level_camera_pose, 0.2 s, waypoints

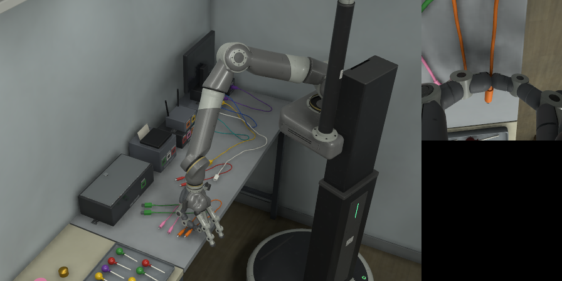R -48 1497 1468, -2 99 -15, 82 -7 -57, 0, tips 0 -12 158, 30 103 172, 0 8 161, -30 106 171. Base. Camera 1523, 1 60 80, 100 -1 0
R488874617498599485582493443000t500500500i500500500m500500500r500500500 B500500500

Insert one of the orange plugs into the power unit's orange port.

Rt500504498i500503498m500495497
